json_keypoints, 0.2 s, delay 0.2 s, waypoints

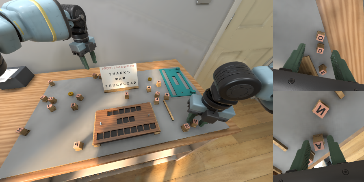R 398 -229 859, 0 0 -100, -33 -94 0, 35. L 691 246 932, -1 0 -100, 94 -35 -1, 53. Base. Head 0 47. Camera 221 0 1223, 68 0 -73, 0 -100 0
{"right": {"points": [398.0, -229.6, 978.9, 407.0, -203.5, 859.0, 389.1, -255.1, 858.8]}, "left": {"points": [691.4, 245.5, 1052.0, 724.8, 232.7, 931.8, 656.4, 258.3, 932.3]}, "base": [0.0, 0.0, 0.000], "head": [0.000, 0.820]}

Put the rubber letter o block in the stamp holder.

{"right": {"points": [397.2, -229.9, 975.9, 406.3, -203.7, 856.0, 388.4, -255.3, 855.8]}, "left": {"points": [698.6, 249.2, 1012.0, 722.6, 238.7, 891.8, 672.6, 260.3, 892.3]}, "base": [0.0, -0.1, 0.000], "head": [-0.002, 0.820]}
